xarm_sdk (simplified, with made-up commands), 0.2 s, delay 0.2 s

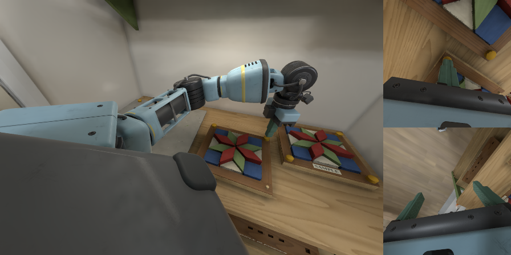R 411 -132 1062, 0 0 -100, 0 100 0, 110. L 588 314 877, 1 -1 -100, -39 -92 0, 0. Base. Head 68 39. Camera 181 80 1202, 29 72 -63, 93 -37 0
right.set_servo_cartesian([411.5, -131.8, 1061.6, 180.0, 0.0, 180.0])
right.set_gripper_position(850)
left.set_servo_cartesian([588.2, 314.2, 876.8, 179.8, -0.5, -23.2])
left.set_gripper_position(0)
base.move(0.0, 0.0, 0.0)
head.move(68.2, 38.8)

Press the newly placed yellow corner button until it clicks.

left.set_servo_cartesian([588.1, 314.2, 862.9, 179.8, -0.5, -23.2])
head.move(68.1, 38.8)
